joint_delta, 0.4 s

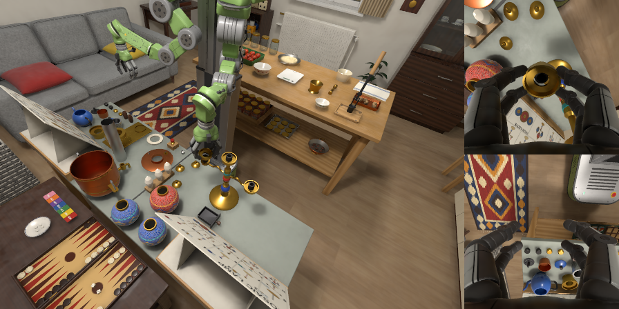R joints 70 -48 84 75 123 145 -42, 185 -483 181, 0 0 -100, -8 100 0, 65, tips 18 -40 146, 18 40 146, -18 40 146, -18 -40 146. L joints 24 -20 85 49 117 152 56, 450 358 226, 0 -1 -100, -80 60 0, 41, tips 19 28 146, 18 -29 146, -18 -29 146, -18 29 146. Torso joints 736. Base. Camera 939 749 883, -61 -33 -72, -56 82 10

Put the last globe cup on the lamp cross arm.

R500499504499498503498501t500500500i500500500m500500500r500500500 L500504456521537455537485t500488497i500518495m500517495r500481495 T499 B500500500
